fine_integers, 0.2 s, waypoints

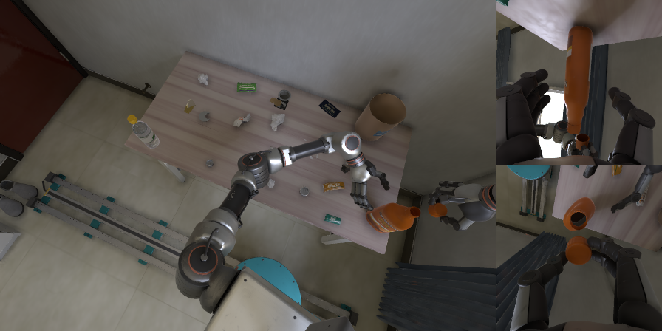R 577 -213 302, 0 0 -100, 83 56 0, 31, tips 0 -25 145, 23 21 146, 0 24 146, -23 77 145. L 585 -86 138, -27 -83 -48, 95 -30 0, 95, tips 0 57 145, 23 -55 146, 0 -56 147, -23 -55 147. Base. Camera 167 184 1005, 28 20 -94, 56 -83 -1
57715,-21311,30152,14689,27766,57,3119,0,-2529,14476,2303,2094,14598,0,2360,14634,-2303,7741,14473,58493,-8571,13794,18438,13492,-10954,9521,0,5698,14529,2303,-5538,14647,0,-5593,14685,-2303,-5528,14687,0,0,0

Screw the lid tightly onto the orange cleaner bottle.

57754,-21323,30157,14709,27760,60,1578,0,-1579,14237,2303,1520,14462,0,1357,14333,-2303,7751,14465,58245,-9196,13643,18432,13502,-10945,9566,0,5735,14523,2303,-5574,14643,0,-5629,14681,-2303,-5564,14683,0,24,1
